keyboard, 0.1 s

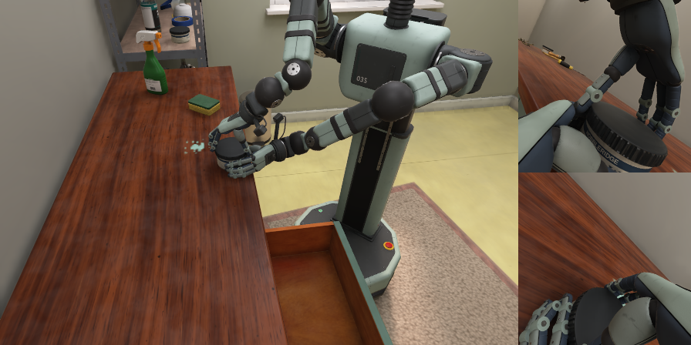R -76 532 719, -2 100 0, -97 -2 22, 81, tips 12 -11 103, 18 90 104, 3 92 104, -12 92 101. L -73 564 732, -98 14 16, 17 11 98, 81, tips 13 9 103, 17 -91 104, 3 -87 105, -9 -97 97. Camera 1550, 0 65 76, 100 0 0

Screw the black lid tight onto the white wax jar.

R> d1 q1 thumb 2 -4 -2 index 0 5 -3 middle 0 4 -3 ring 1 3 -2 L> d3 r1 s1 x1 thumb -1 4 -3 index 1 -3 -3 middle 0 -3 -2 ring 0 -3 -2
